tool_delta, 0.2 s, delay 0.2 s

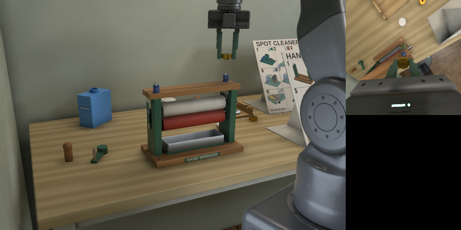R 152 141 963, -1 100 0, 99 1 -11, 30. Base. Camera 1230, 0 32 95, 100 0 0

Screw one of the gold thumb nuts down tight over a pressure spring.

R500500512499500500471 B500500500
